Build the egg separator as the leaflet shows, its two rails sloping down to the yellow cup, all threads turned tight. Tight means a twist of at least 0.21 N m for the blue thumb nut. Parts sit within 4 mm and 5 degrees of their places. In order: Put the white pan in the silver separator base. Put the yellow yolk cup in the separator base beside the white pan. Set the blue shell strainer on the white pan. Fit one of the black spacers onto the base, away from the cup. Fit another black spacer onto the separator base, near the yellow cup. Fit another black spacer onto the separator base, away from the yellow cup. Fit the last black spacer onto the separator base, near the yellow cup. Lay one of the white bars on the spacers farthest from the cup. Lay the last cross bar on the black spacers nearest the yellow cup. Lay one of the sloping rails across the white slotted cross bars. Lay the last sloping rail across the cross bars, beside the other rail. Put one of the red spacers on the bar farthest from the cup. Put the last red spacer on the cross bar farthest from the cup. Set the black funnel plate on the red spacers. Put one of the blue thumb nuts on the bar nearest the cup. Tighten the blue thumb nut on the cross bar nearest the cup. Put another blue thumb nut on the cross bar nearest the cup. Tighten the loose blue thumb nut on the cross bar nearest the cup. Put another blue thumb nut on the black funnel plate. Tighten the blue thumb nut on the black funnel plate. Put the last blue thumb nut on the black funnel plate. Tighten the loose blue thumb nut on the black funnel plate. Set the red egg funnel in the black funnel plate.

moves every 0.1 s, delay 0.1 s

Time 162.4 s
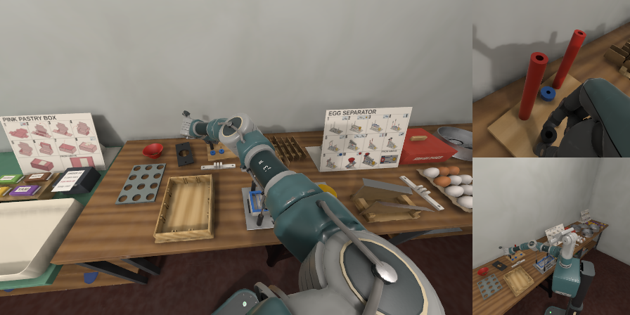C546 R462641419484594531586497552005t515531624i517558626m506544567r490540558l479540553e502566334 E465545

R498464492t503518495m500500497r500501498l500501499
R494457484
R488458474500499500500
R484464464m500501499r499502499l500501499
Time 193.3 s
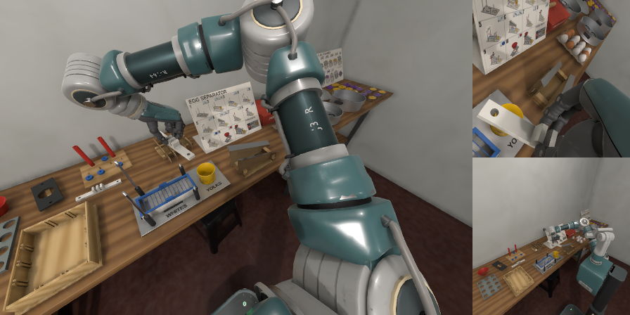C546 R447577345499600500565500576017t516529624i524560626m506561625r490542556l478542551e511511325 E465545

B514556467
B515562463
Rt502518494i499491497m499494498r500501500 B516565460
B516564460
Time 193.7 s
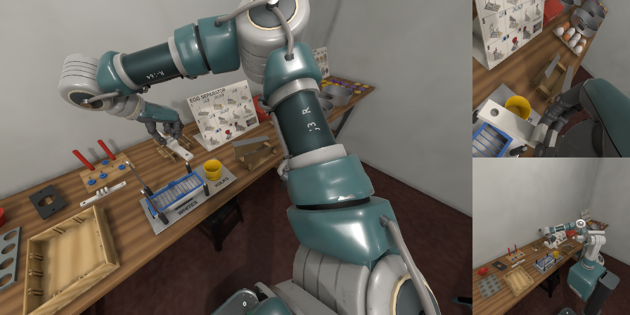C545 R447577345500600500565499576017t516529624i524560626m506561625r490542556l478542551e513511326 E465545

B516562461
B514557464
B512549469
B509538476
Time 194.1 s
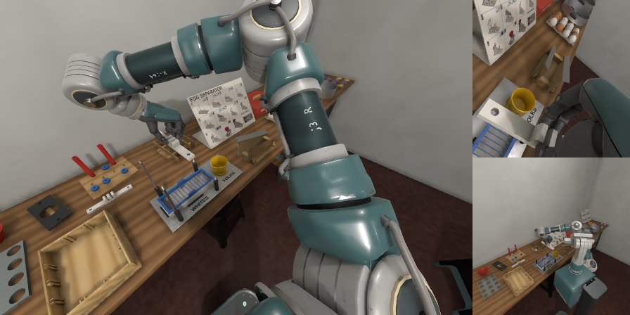C545 R447577346500600500565500576016t516529624i524560626m506562625r490543556l478542551e514511326 E465545

B507526484
B503513491
hold
hold
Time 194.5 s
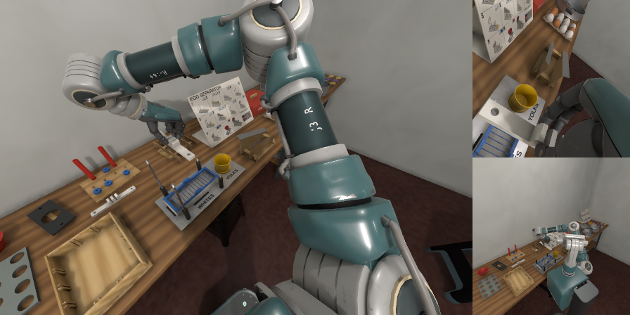C545 R448577346500600501565499576016t516529624i524560626m506562625r490543556l478542551e513511325 E465545

hold
hold
hold
hold
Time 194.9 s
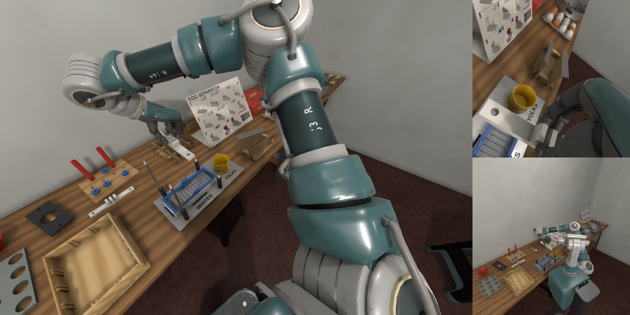C545 R447577345500600500565500576016t516529624i524560626m506562625r490543556l478542551e512511325 E465545

hold
hold
R490507491500501499500
R480515485499501498500
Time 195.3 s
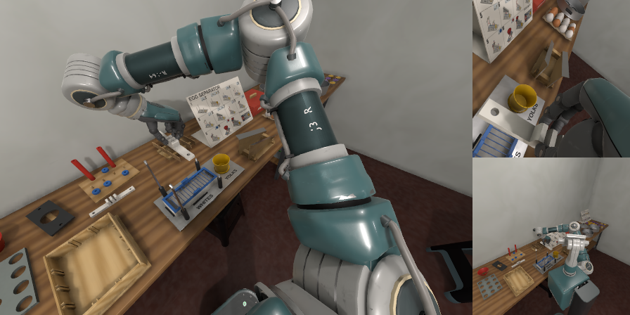C545 R447577345500600500565500576016t516529624i524560626m506562625r490543556l478542551e512511325 E465545

R476518482499501497500
R482514486
R488510490500501499500
R492507492
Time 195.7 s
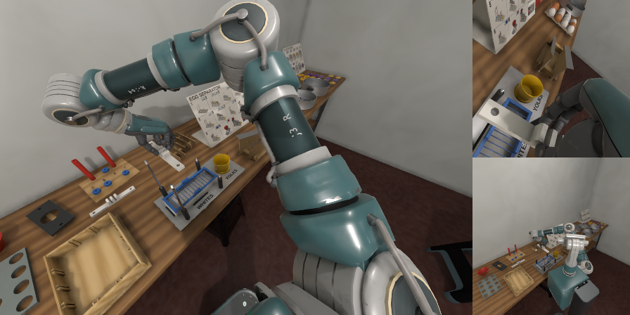C545 R440584340503600499566498575016t516529624i524560626m506562625r490543556l478542551e502515323 E465545

R492506493499500499500
R492506492
R494503494
hold
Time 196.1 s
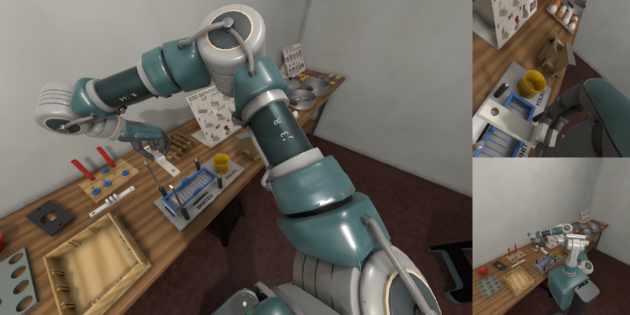C545 R436586337504600498566498575016t516529624i524560626m506562625r490543556l478542551e497517322 E465545

hold
hold
R500500499
hold
R500501499t501517495i498490497m500492497
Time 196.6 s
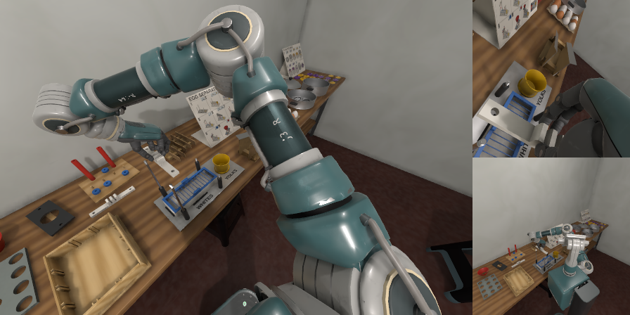C545 R436586337504600498566499575016t516529624i524560626m506562625r490543556l478542551e497517322 E465545

hold
R500500499
hold
hold
R498502493
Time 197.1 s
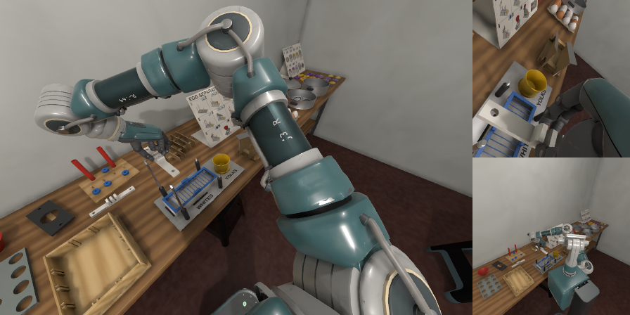C545 R436587337504600498566499575016t515529624i524560626m506561625r490543556l478542551e497517322 E465545

R497504489501501500500
R497505487
R498504489
R498503491
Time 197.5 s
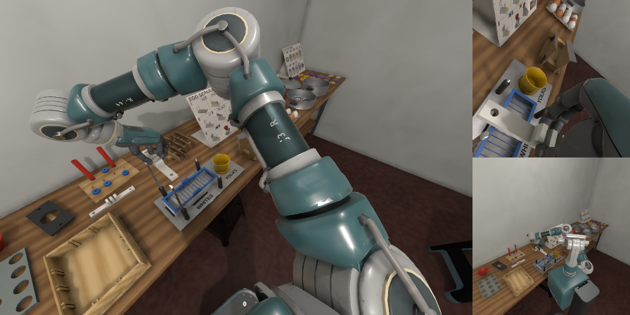C545 R435588335504600499566498575016t515529624i524560626m506561625r490543556l478542551e495517322 E465545

R498503492
R498503492500500501500
R498503492
R498501494
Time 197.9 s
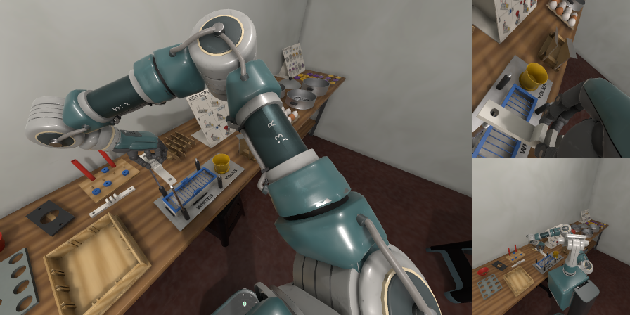C545 R435590332504600499567498575016t515529624i524560626m506561625r490543556l478542551e494518322 E465545

hold
hold
hold
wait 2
R500499498
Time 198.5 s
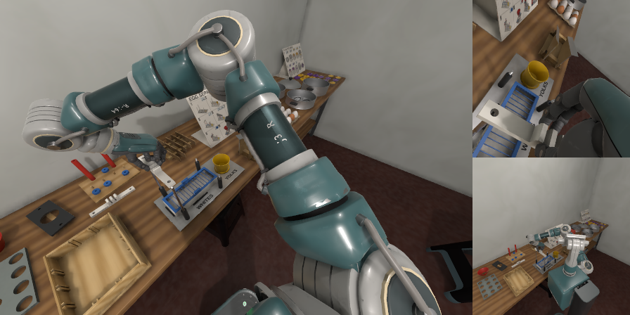C545 R434590331503600499567499575016t515529624i524560626m506561625r490543556l478542551e494518321 E465545

hold
R500498498
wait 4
R500501498501500500500
R500502498
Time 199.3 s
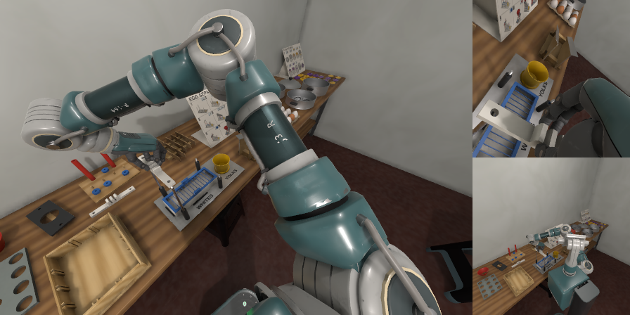C545 R434590331503600499567499575016t515529624i524560626m506561625r490543556l478542551e494518321 E465545

R500502498
R500502499
R500502499
R500502499
